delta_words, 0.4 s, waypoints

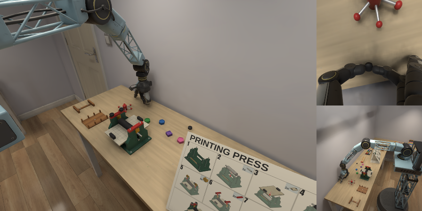R -120 626 971, 0 100 -1, -48 1 88, 16, tips 0 -22 157, 30 112 167, 0 17 159, -30 113 166. Base. Camera 640, -2 56 83, 100 3 0

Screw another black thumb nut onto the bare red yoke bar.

R up 80 near 20 ccw 15 close 15t500505499i500502499m500494498r500492505 B500500500
